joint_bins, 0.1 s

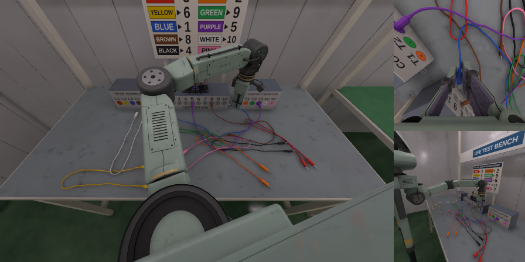R joints -3 102 86 87 -102 -94 -125, 647 -372 89, 1 0 -100, -65 76 -1, 11. Torso joints 605. Base. Head -18 52. Camera 227 -24 528, 59 -19 -79, -31 -95 0

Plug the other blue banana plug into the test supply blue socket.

112 130 125 143 125 129 130 0 128 128 128 128 128 128
